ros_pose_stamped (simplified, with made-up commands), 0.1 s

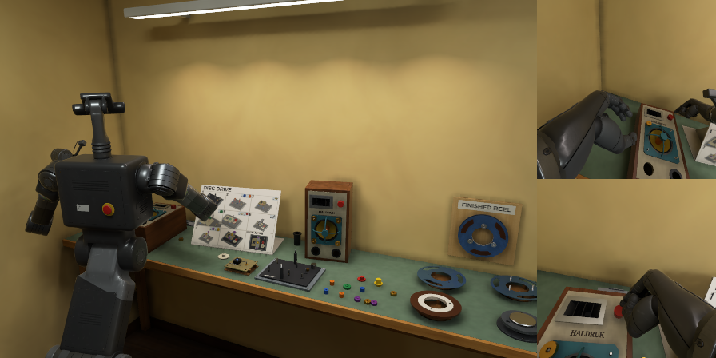R 571 23 192, 20 40 -90, 91 -42 1, 0, tips 21 45 81, 17 48 125, 6 44 74, -10 40 66, -22 39 60. L 397 280 341, 24 -67 -71, -94 -34 0, 28, tips 15 -25 124, 24 -69 125, 7 -69 125, -10 -40 66, -21 -39 60. Base. Camera -1314 -908 836, 94 21 -26, 21 -98 -2
right_pose: {position: {x: 0.5714, y: 0.0232, z: 0.1925}, orientation: {x: -0.821, y: -0.523, z: -0.195, w: 0.119}}
right_gripper: {position: 0.0000}
right_thumb: {thumb_x: 0.0214, thumb_y: 0.0446, thumb_z: 0.0806}
right_index: {index_x: 0.0171, index_y: 0.0485, index_z: 0.1247}
right_middle: {middle_x: 0.0058, middle_y: 0.0435, middle_z: 0.0742}
right_ring: {ring_x: -0.0101, ring_y: 0.0403, ring_z: 0.0660}
right_little: {little_x: -0.0222, little_y: 0.0386, little_z: 0.0597}
left_pose: {position: {x: 0.3967, y: 0.2801, z: 0.3413}, orientation: {x: 0.756, y: -0.531, z: 0.313, w: 0.220}}
left_gripper: {position: 0.0283}
left_thumb: {thumb_x: 0.0148, thumb_y: -0.0255, thumb_z: 0.1239}
left_index: {index_x: 0.0236, index_y: -0.0686, index_z: 0.1253}
left_middle: {middle_x: 0.0066, middle_y: -0.0690, middle_z: 0.1248}
left_ring: {ring_x: -0.0098, ring_y: -0.0405, ring_z: 0.0658}
left_little: {little_x: -0.0211, little_y: -0.0387, little_z: 0.0598}
base: {forward: 0.0000, left: 0.0000, turn_left: 0.000}

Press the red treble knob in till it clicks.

right_pose: {position: {x: 0.5722, y: 0.0254, z: 0.1883}, orientation: {x: -0.832, y: -0.530, z: -0.142, w: 0.086}}
right_thumb: {thumb_x: 0.0209, thumb_y: 0.0445, thumb_z: 0.0802}
right_index: {index_x: 0.0171, index_y: 0.0481, index_z: 0.1250}
right_middle: {middle_x: 0.0057, middle_y: 0.0435, middle_z: 0.0741}
right_ring: {ring_x: -0.0101, ring_y: 0.0401, ring_z: 0.0663}
right_little: {little_x: -0.0219, little_y: 0.0388, little_z: 0.0604}
left_pose: {position: {x: 0.3967, y: 0.2804, z: 0.3412}, orientation: {x: 0.756, y: -0.531, z: 0.313, w: 0.221}}
left_gripper: {position: 0.0285}
left_thumb: {thumb_x: 0.0149, thumb_y: -0.0253, thumb_z: 0.1239}
left_index: {index_x: 0.0236, index_y: -0.0686, index_z: 0.1252}
left_middle: {middle_x: 0.0067, middle_y: -0.0691, middle_z: 0.1248}
left_ring: {ring_x: -0.0098, ring_y: -0.0406, ring_z: 0.0657}
left_little: {little_x: -0.0209, little_y: -0.0386, little_z: 0.0598}
